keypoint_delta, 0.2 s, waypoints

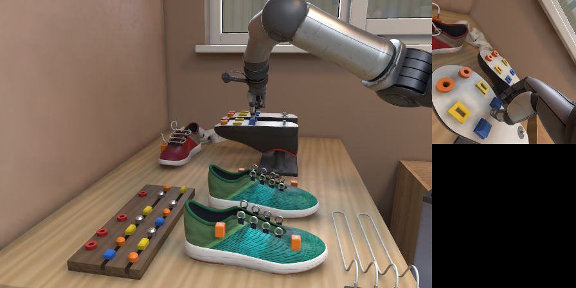R 117 213 1097, 0 100 0, 22 0 97, 13, tips 13 21 104, 13 58 105, 5 36 60, -8 34 53. Base. Camera 382, 0 27 96, 100 0 0

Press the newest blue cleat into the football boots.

R500498501500500495502500504t500501500i500500500m500500501r500500502 B500500500
